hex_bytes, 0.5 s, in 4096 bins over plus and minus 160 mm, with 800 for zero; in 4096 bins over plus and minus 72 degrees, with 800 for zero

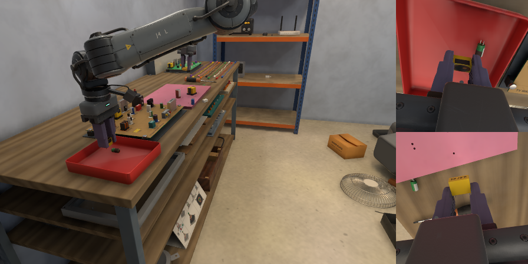R -75 257 1412, -9 100 1, -94 -9 34, 25. L -263 307 611, 0 100 1, 30 -1 96, 25. Base. Camera 1127, -1 43 90, 100 3 0

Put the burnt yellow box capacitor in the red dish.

CF983E5665419389ACFFF7F068797D7FE8067F7937800800800
